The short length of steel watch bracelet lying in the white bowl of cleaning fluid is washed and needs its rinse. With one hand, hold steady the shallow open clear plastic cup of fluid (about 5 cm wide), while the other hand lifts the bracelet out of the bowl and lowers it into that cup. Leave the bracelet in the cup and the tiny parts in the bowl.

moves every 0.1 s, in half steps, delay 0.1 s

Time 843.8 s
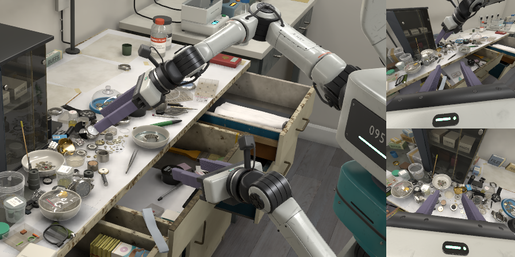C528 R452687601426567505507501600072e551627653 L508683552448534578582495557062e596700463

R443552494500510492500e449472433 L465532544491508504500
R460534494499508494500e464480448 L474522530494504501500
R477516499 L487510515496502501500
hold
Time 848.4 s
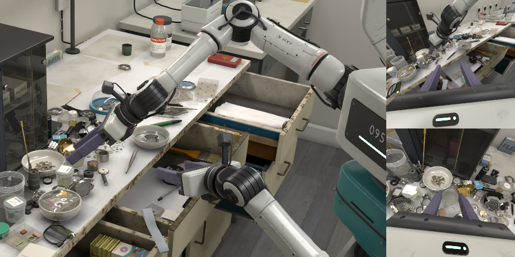C528 R440708601430571508511500599052e539624636 L502688559450538578585500553062e591697468

R500492500
R502484500500498500500
R505470497500496500500
R507464496500494500500 L498502500
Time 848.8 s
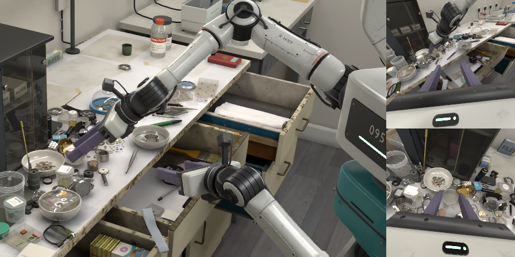C528 R440705601430571507510500600052e540622637 L502688559450538578585500553062e591697468

R505474497 Le496488480
L500500502e489468457
Le487454448
Le486450452
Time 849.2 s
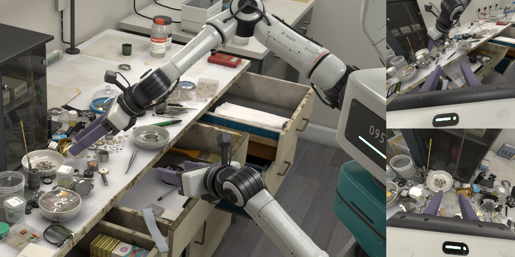C528 R441702600430571506508500600052e541621639 L502688559450537578584500554062e589691461

Le486446454
Le485444460
R506496499500496500500 L498500498502500502500e491452467
R524482489500488500500 L497504503505500503500e499480484
